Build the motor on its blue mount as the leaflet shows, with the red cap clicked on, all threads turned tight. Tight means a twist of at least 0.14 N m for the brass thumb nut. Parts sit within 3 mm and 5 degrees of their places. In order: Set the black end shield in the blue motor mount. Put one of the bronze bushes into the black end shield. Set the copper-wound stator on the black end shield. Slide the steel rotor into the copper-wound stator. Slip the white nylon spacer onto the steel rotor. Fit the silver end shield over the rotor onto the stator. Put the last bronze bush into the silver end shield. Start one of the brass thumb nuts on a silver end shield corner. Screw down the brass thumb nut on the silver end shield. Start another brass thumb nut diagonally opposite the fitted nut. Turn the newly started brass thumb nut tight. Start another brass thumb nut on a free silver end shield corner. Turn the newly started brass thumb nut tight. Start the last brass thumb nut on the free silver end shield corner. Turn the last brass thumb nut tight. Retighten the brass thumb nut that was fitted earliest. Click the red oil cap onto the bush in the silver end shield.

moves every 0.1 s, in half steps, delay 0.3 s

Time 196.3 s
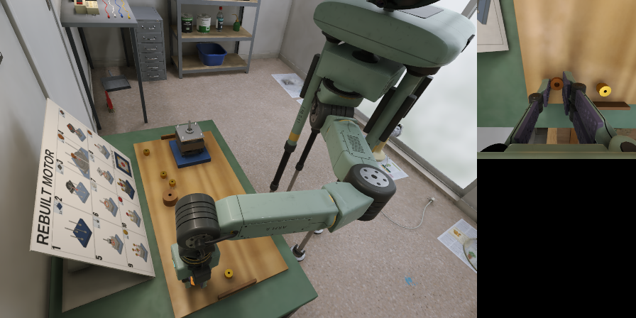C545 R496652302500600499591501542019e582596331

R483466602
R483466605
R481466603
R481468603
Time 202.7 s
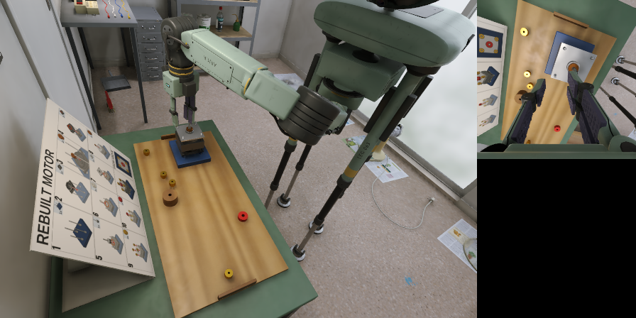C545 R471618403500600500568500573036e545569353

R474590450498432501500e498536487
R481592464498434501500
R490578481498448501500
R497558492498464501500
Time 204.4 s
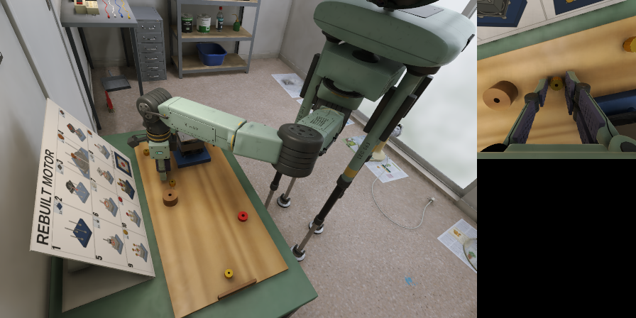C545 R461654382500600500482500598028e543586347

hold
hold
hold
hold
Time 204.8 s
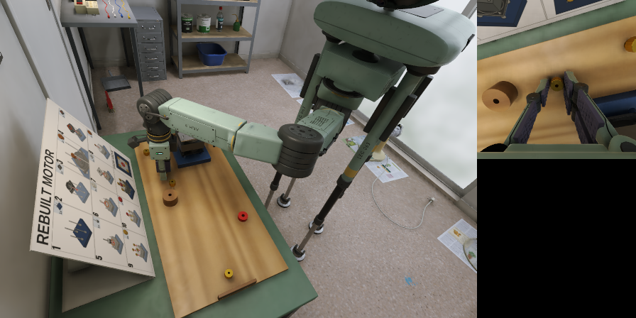C545 R461654382500600500482500598021e544586347

hold
R500476500500500500504
R501448502500492500500
R500426507500460500500
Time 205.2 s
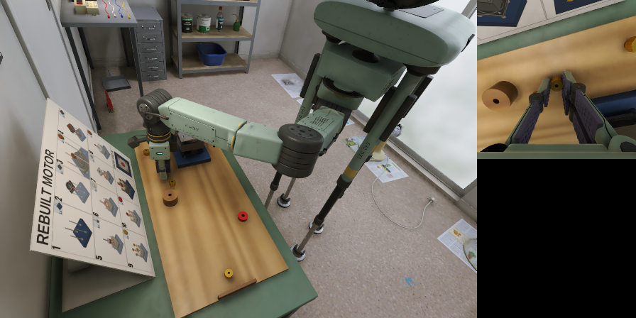C545 R461654382500600500482500598019e544586347

R502416513500428500500
R504416531500410500500e497462517
R509422547499404498500e492470520
R511440564501406497500e484484520
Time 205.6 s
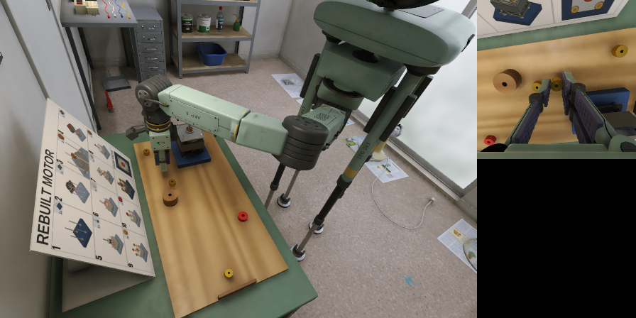C545 R461643383500600500464500593019e544581348

R512452576500406500500e481482522
R513468582500406500500e475494521
R515474588500404500500e474488526
R515480586502408499500e476480530
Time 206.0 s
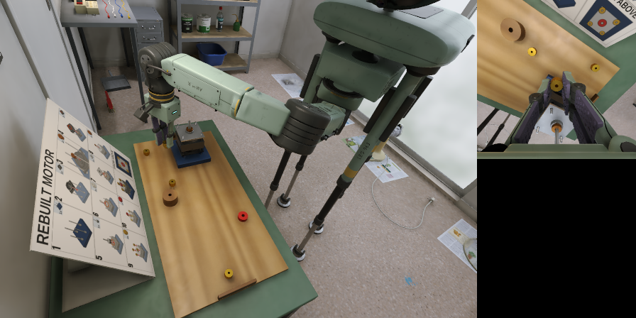C545 R463628394500600500413500550019e543574352

R514482579502416499500e474490526
R509496554500436500500e479506516
R504512528500454500500
R502514511502474499500
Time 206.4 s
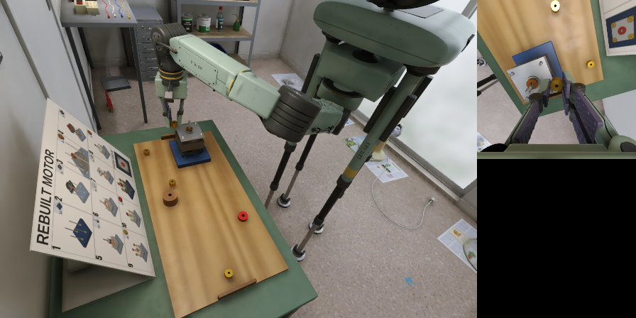C545 R465623410500600500400500492019e538571357

hold
R500504500
hold
hold
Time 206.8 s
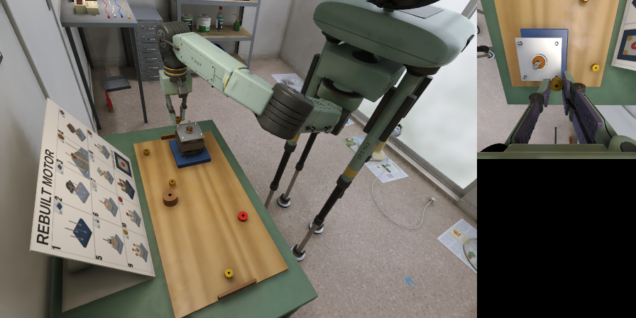C545 R467624418501600500410501457019e535571360

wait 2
R500502500
R500506500
R500510500
R500510500
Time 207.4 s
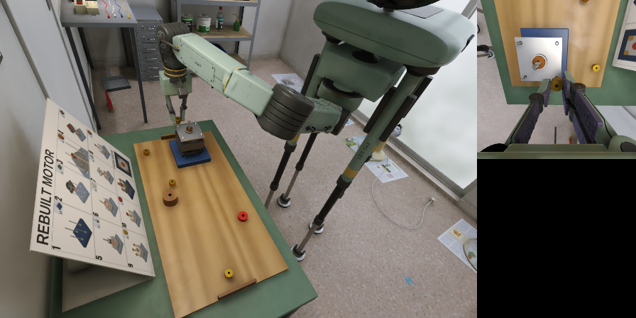C545 R467624418501600500410501457019e535572359

R500510500
R500512500
R500512500
hold
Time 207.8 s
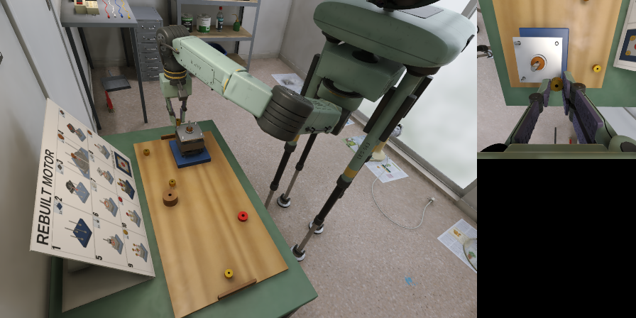C545 R467626418501600500410501457019e535572359

R500502500
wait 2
R500502500500524500500
R500502500500552500500
R500502500500582500500
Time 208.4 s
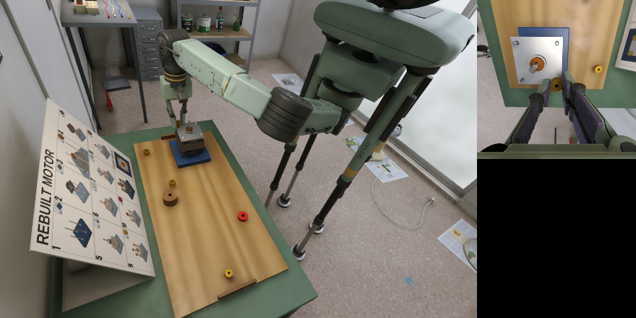C545 R467628418501600500410501457019e535573359

R500502500500604500500
R500502500500612500500
R499502498501616502500
R499502498501616502500e491534494
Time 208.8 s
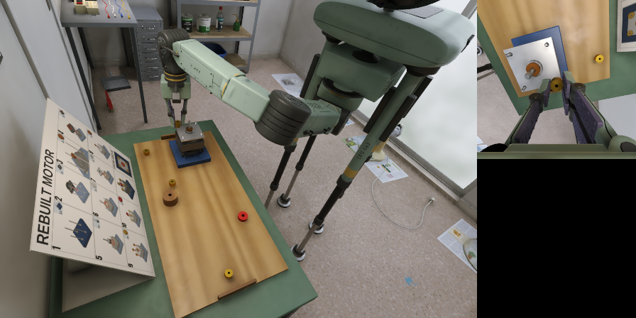C545 R467628418501600500402501481019e534575358

R499502498500612500500
R499502498500612500500
R499502498500612500500e498500501
R499502498500614500500
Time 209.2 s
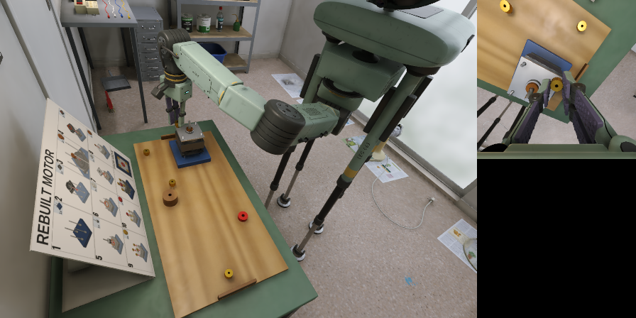C545 R467628418500600500426500567019e532581357

R499502498500614500500
R499502498500612500500e500500500
R499502498500614500500e504490499
R499502498500614500500
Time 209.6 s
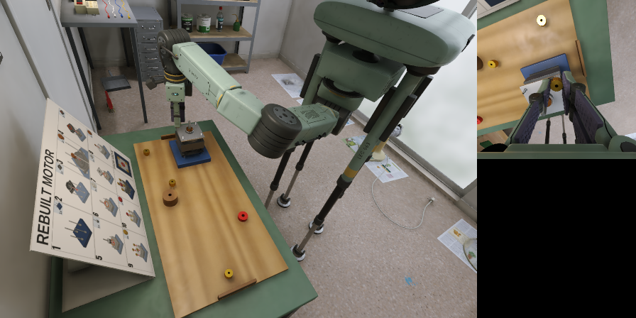C545 R467628418500600500489500599019e531584357

R499502498500612500500e497508499
R499502498500614500500e503492501
R499500498500612500500
R499500498500614500500
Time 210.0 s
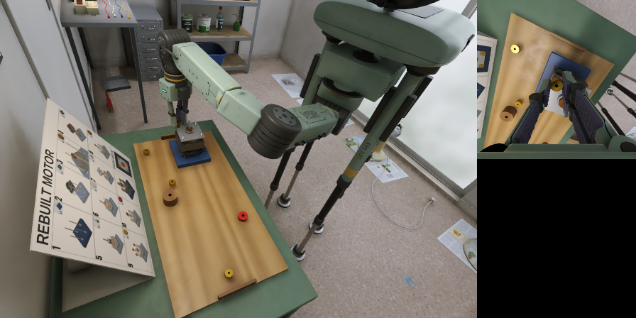C545 R467628418500600500573500568019e531584357

R497500499500614500500e502498499
R497500499500614500500e503490501
R499500498500612500500
R500500500500614500500e500500500
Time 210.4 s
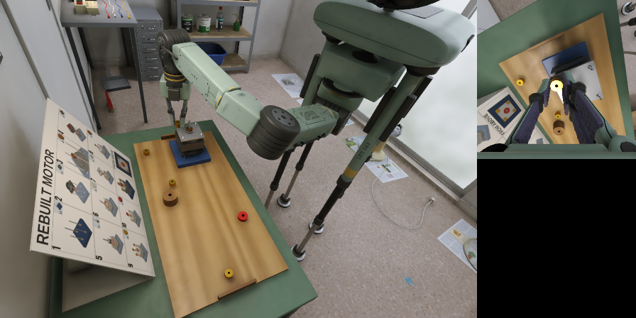C545 R467628418500600500600500492019e531585357

R500500500500612500500e503490501
R500500500500612500500
R500500500500614500500
R500500500500614500500
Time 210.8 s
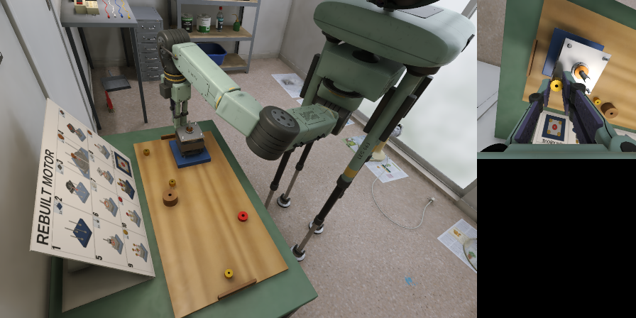C545 R467628418501600500560500420019e531584357

R500500500500608500500
R500500500500566500500
R500500500500524500500
hold
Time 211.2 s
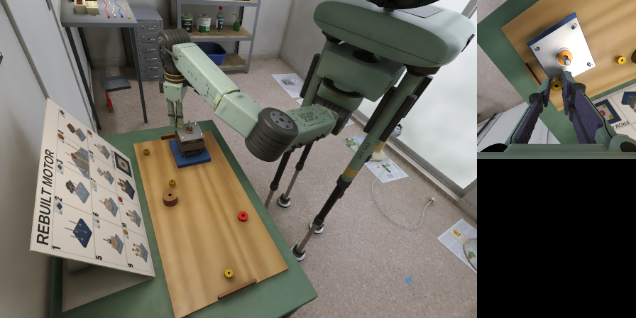C545 R467628418500600500482500402019e530587357

hold
R500498500500476500510e512466500
R500496500500448500507
R500496500500416500500e514464500
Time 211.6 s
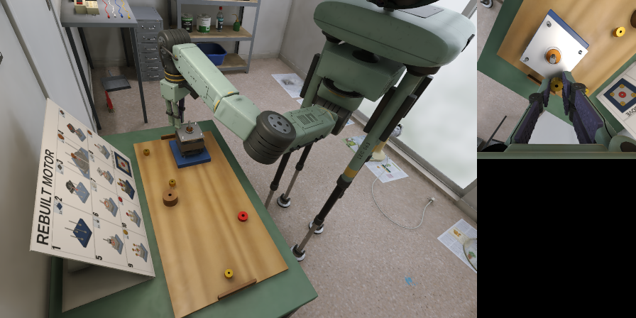C545 R467628418500600500454500411019e530588357

R500500500501392502500
R499500498500378500500
R500500500500378500500e504486502
R498500501500376500500
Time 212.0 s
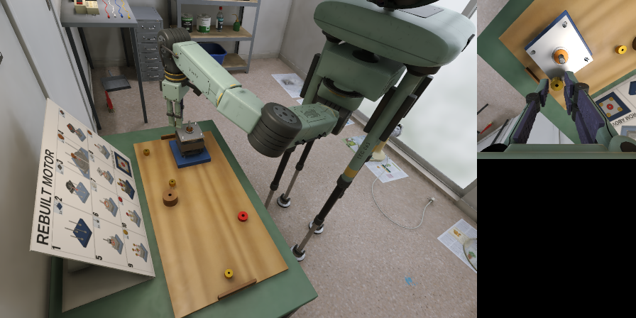C545 R467627418500600500487500401026e532582357

R498500501500376500500
R500498500500378500500
R500498500501376502500e508480502
R502500499500376500500e501506497
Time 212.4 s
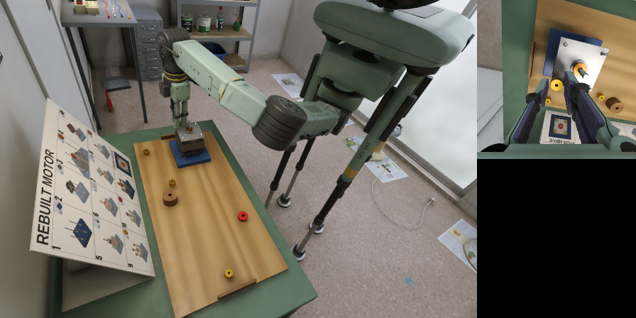C545 R466628418500600500561500421026e533577358

R499500498500378500500
R499502498500378500500e499506498
R500498500498376501500e499502498
R500500500500376500500e499504498
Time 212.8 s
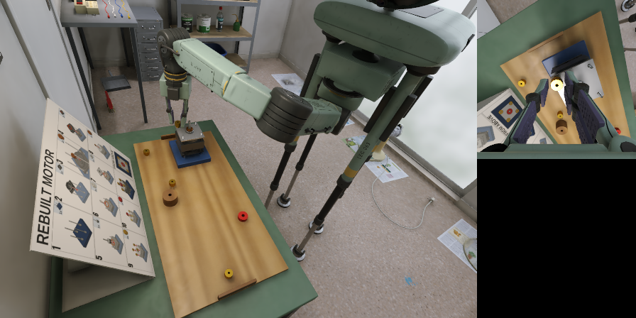C545 R466627418500600500600500509026e534574359

R500500500500376500500e500500500
R502502499500376500500e503496501
R502500499500376500500e499504498
R500500500500376500500
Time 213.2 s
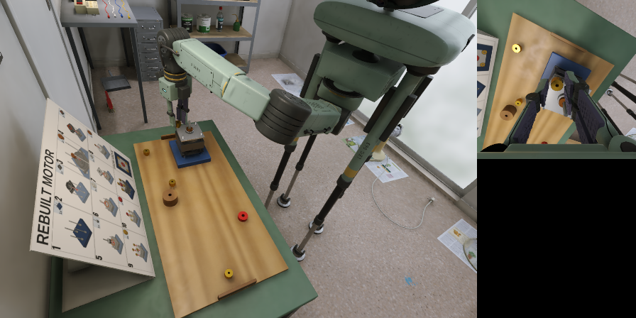C545 R466627418500600500564500576026e534574359

R500500500500374500500e500498500
R500500500500376500500e500500500
R500500500500378500500e500500500
R500500500500378500500e498502501
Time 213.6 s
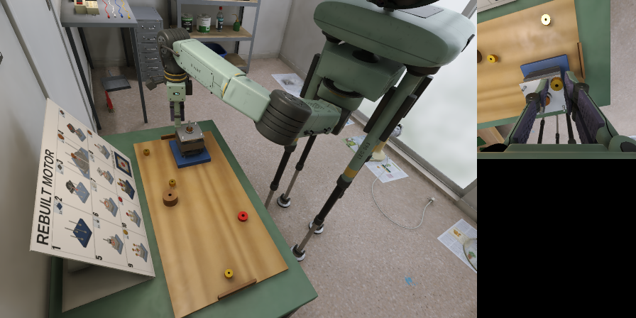C545 R466627417500600500469500595026e535574359

R501500502500386500500
R501500502500428500500
R500498500500474500500
hold
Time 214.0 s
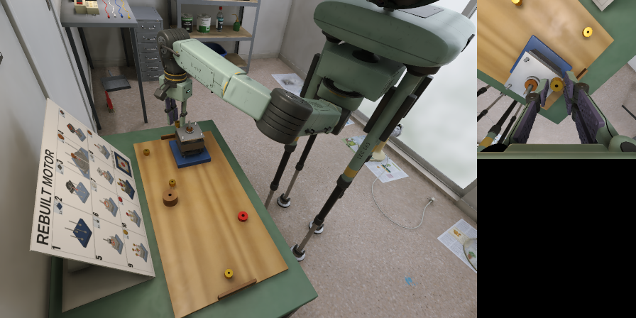C545 R466627417500600500411500545026e535574358

hold
R500500500500524500486
R500500500500552500500e492522496
R500500500500584500500
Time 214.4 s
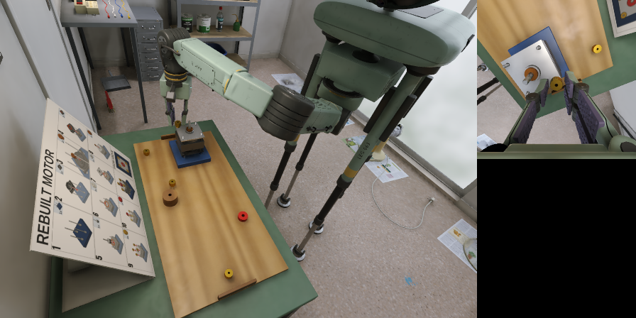C545 R467627418500600500400500503026e535572359

R499502498500610500500
R499502498500620500500
R499502498500624500500
R500500500500622500500
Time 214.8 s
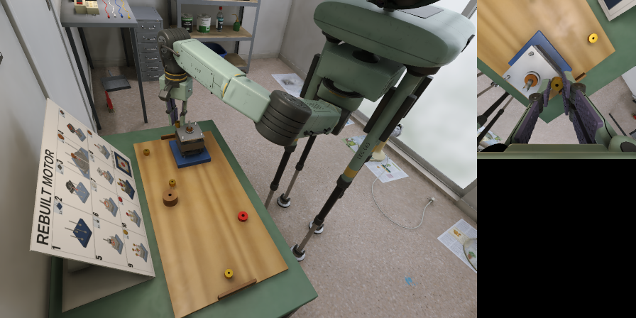C545 R467627418500600500404500528019e534576358

R500500500500622500500
R500500500500624500500
R500500500500622500500e500500500
R500500500500622500500
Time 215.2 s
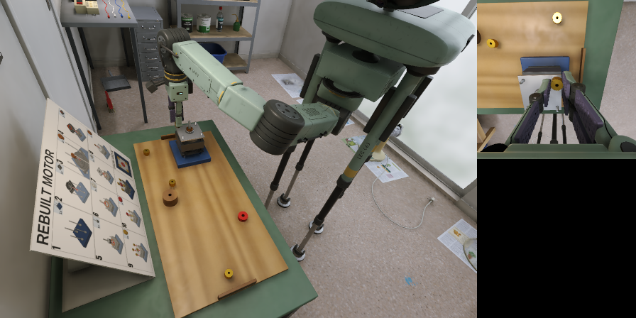C545 R467627417500600500470500595018e532581357

R500500500500622500500e499506498
R500500500502622499500e502498499
R500500500502624499500
R500500500500624500500e498500501
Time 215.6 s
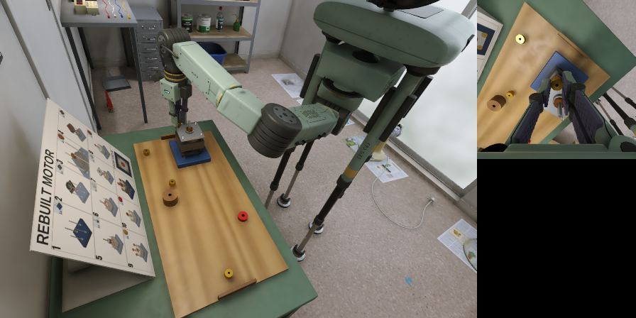C545 R466627417500600500556500583018e531583357

R500500500500626500500e501492502
R500500500500622500500
R500500500500622500500e497504502
R500500500500622500500e501492502
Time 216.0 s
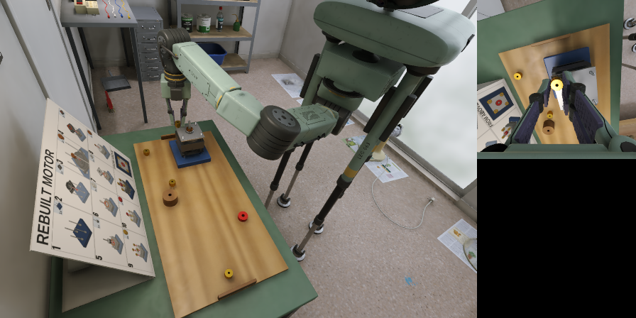C545 R466627418500600500600500508018e531584357

R500500500500622500500
R500500500500622500500e497510499
R499500498500624500500e501494502
R499500498500624500500
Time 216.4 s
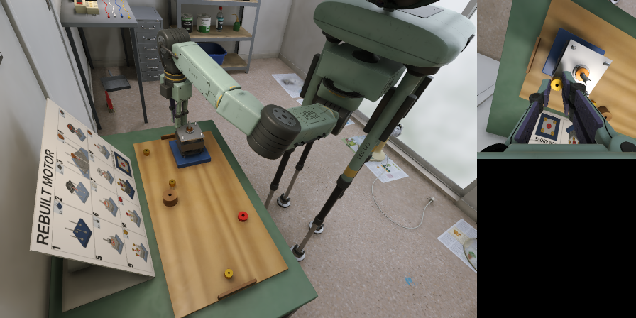C545 R466627418500600500568500427018e531583357

R499500498498616501500
R499500498498574501500
hold
R499500498500504500500
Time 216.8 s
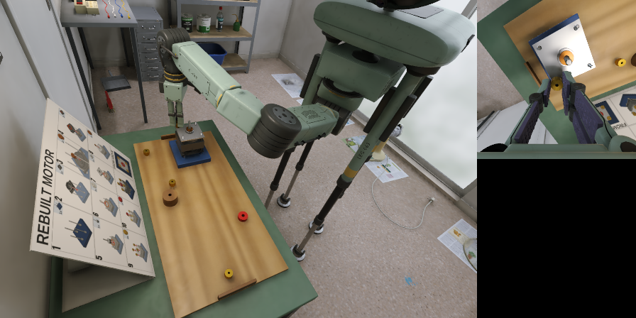C545 R467627418501600500497500400018e531584357

hold
hold
R499500498500474500510
R499500498498446501507
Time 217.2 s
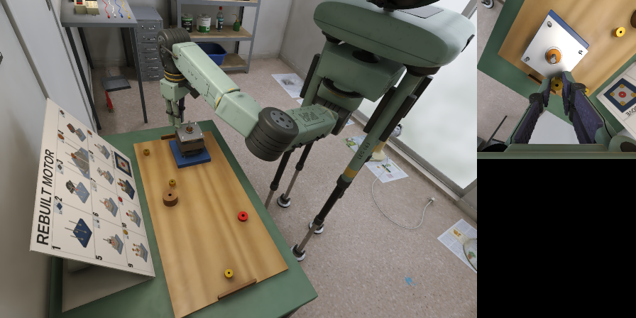C545 R467627418501600500454500411018e531586357

R499500498498414501500
R500500500501390502500
R500500500501378502500
R500500500500376500500
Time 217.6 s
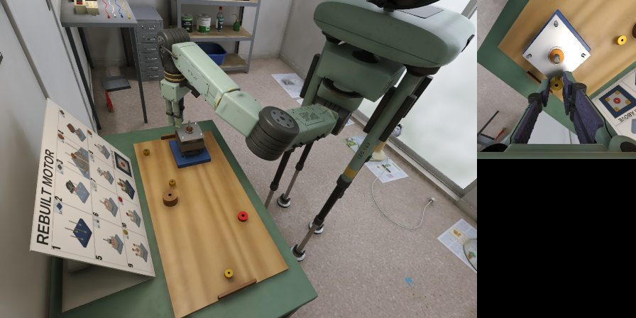C545 R466627417501600500470500404023e531585357

R498500501500376500500e510462508
R498500501500378500500
R500498500500380500500
R500498500500378500500e502498499
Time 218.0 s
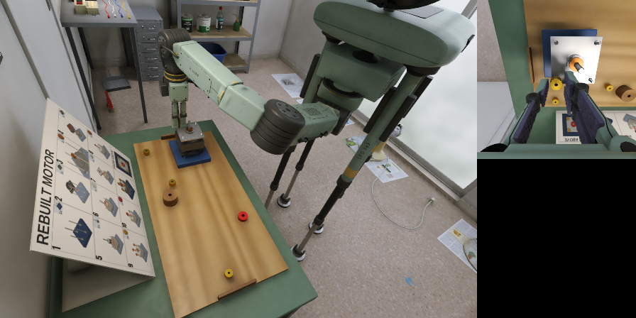C545 R466628417500600500542500409026e533579358

R500500500500376500500
R500502500501378502500e501504497
R502500499498380501500e502500499
R502500499500378500500e499504498
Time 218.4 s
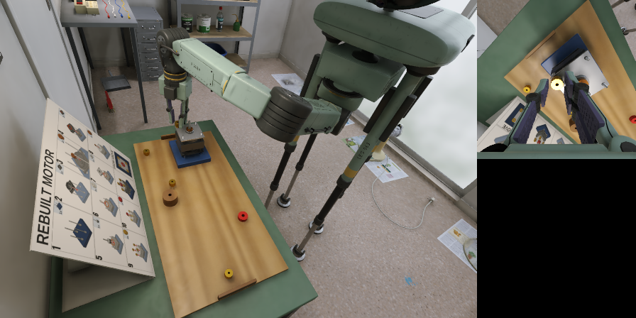C545 R466627418500600500599500487026e534574359

R500500500500378500500e498500501
R500500500500378500500e502498499
R500500500500376500500e499504498
R500500500500374500500
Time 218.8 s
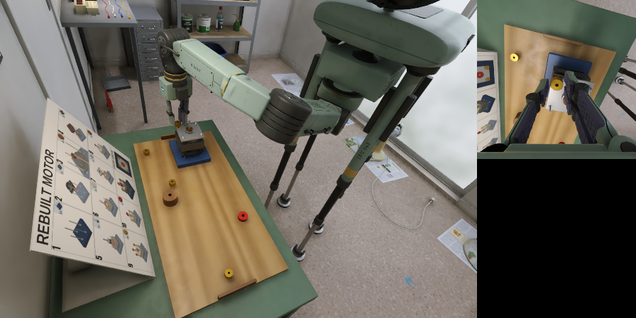C545 R466627417500600500572500569026e534574359

R500500500500378500500e500502500
R502498499498376501500e502500499
R500500500500378500500e500500500
R500500500500376500500e500500500
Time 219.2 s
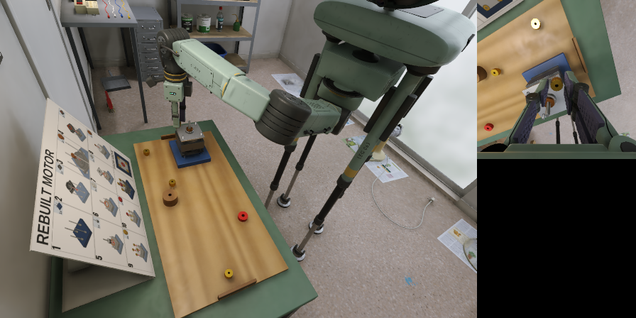C545 R466628418500600500491500600026e534574359

R500500500500376500500e501496502
R500500500500386500500e499506498
R500500500500426500500
hold
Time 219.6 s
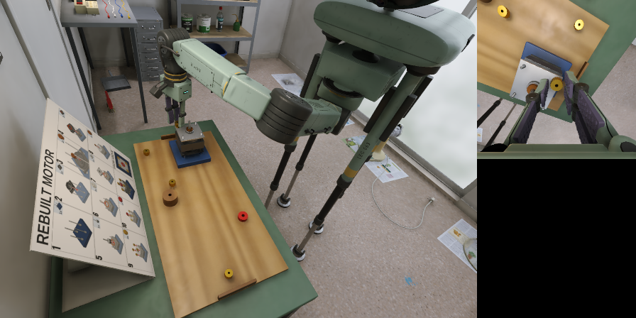C545 R466627417500600500416500555026e535574359

hold
hold
R500500500500524500486
R500500500500552500500
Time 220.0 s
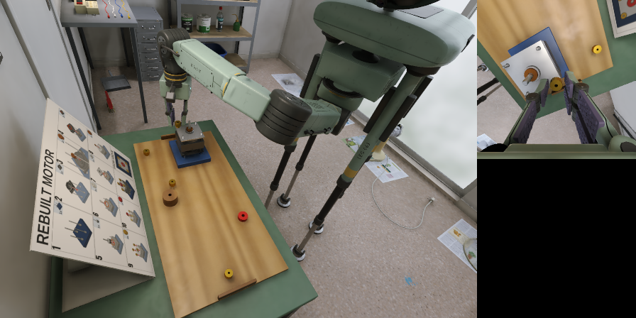C545 R466627417500600500400500503026e535574358

R500500500500582500500e491528494
R500500500500600500500
R499500498500610500500
R497500499500614500500
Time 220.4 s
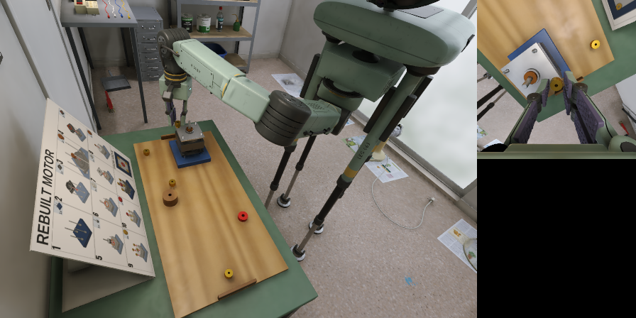C545 R467627417500600500402500521020e534575358

R497500499500614500504
R500500500500614500500
R500500500501612502500e500502500
R500500500501610502500
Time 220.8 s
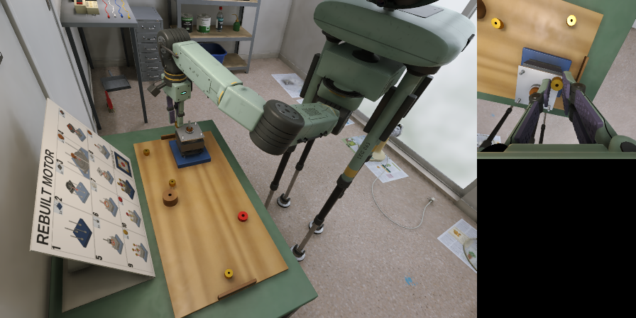C545 R467627417501600500444500583018e532581357

R499500498500614500500
R499500498499616498500e498500501
R500500500500614500500e501490502
R500500500500612500500
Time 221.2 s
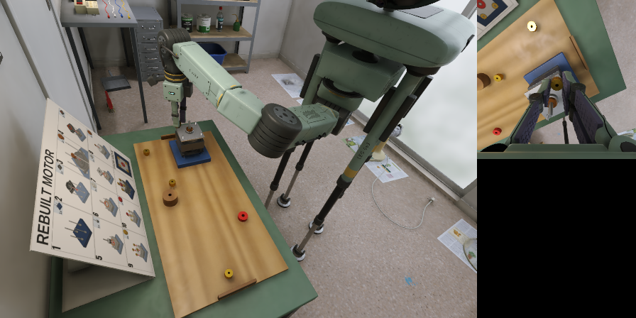C545 R466627417500600500512500599018e532583357

R500500500500614500500e499508498
R500500500499614498500e501492502
R499500498499612498500
R499500498500614500500
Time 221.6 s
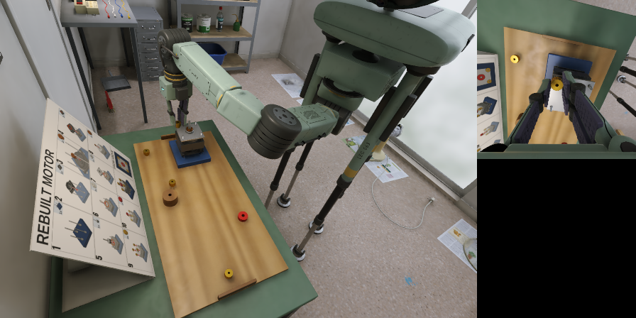C545 R466627418500600500587500550018e531584357

R499500498500614500500e503494501
R499500498500610500500
R499500498500612500500
R499500498500614500500e500498500
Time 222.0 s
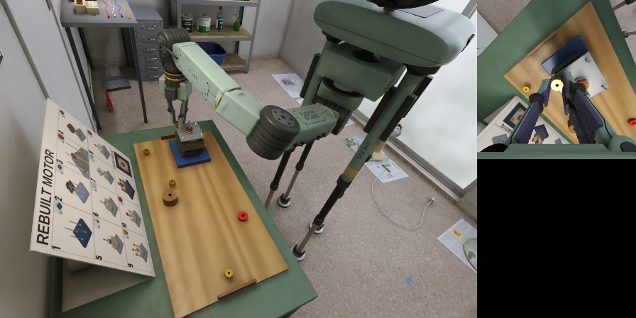C545 R466628418500600500595500468018e531585357

R499500498500614500500e504482502
R499500498498612501500
R499500498498614501500
R499500498500604500500
